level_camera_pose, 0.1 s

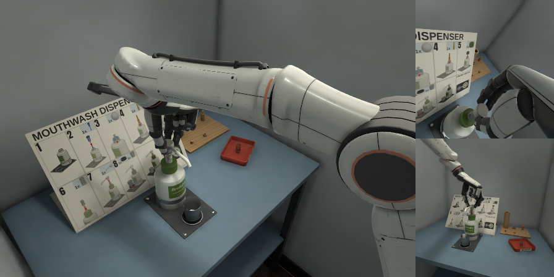R -92 502 617, 1 100 -1, 34 1 94, 23, tips 21 44 176, 34 90 178, 8 87 177, -14 61 79, -31 59 72. Camera 733, 2 62 79, 100 -3 0
R477625404501600499534501594023t500500500i500500500m500500500r500500500l500500500

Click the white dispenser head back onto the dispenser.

R477628404502600498534501594008t504532489i497480493m500488495l501500500
